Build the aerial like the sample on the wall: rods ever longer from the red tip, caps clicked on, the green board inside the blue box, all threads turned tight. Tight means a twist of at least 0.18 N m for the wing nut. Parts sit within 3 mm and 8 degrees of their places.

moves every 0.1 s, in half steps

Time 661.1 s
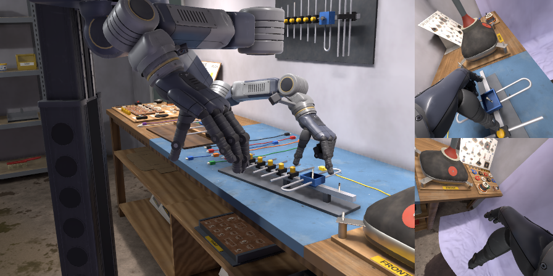C515 R497548404500600500591500457096t515488623i521606624m504606625r487607622l472604602e525501463 L567589514488599488439502579070t515512623i516397625m506457575r490460566l478460559e506554597

L496452525502490498500t500484502i500512501
L494452552500480498500t500486501i500511500
L492468574500468500500t500491500e461514537
L494482586502462500500t500492499i500507499
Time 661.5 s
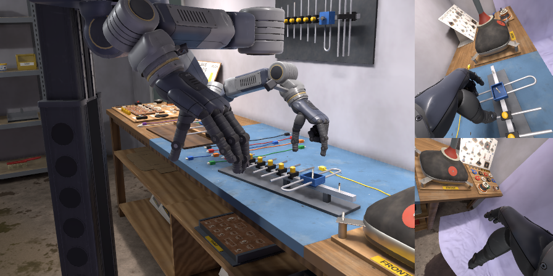C515 R497548404500600500591500457096t515488623i521606624m504606625r487607622l472604602e525501463 L566580526491599486425503566046t515495625i516410625m506457575r490460566l478460559e501555602

L492494588502462498500t500490500i500511500
L492500588502464498500t500490500i500512500
L492500586502464500500t500489500i500512500
L494500586502462500500t500491500i500512500e446520507
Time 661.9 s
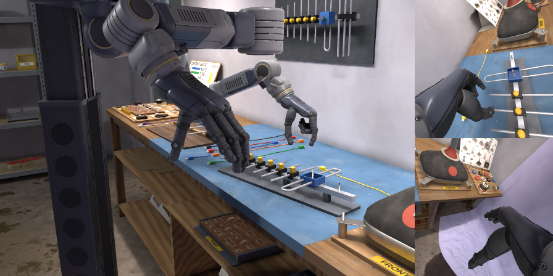C515 R497548404500600500591500457096t515488623i521606624m504606625r487607622l472604602e525501463 L565580545497599485410503543026t515482625i516425626m506457575r490460566l478460559e487562606

L494500586504462499500t500492500i500512500e450518502
L492500586504462499500t500491500i500505500e453518495
L492500586502462500500t500500499i500502499e456516491
L492500586502462500500t500495498i500507498m500500499r500500499
